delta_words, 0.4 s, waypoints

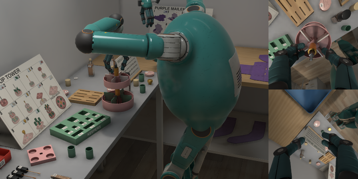R 47 607 2167, 1 100 0, 42 -1 -91, 46, tips 0 -32 145, 12 31 147, -12 31 147. L -111 717 1773, -3 100 -3, 88 4 48, 45, tips 0 32 145, 12 -30 147, -12 -30 147. Base. Camera 914, -2 42 91, 100 4 0

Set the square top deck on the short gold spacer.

R ccw 1 open 1t500500500i500500500m500500500 L right 0 open 68t500534500i500466500m500465500 B500500500
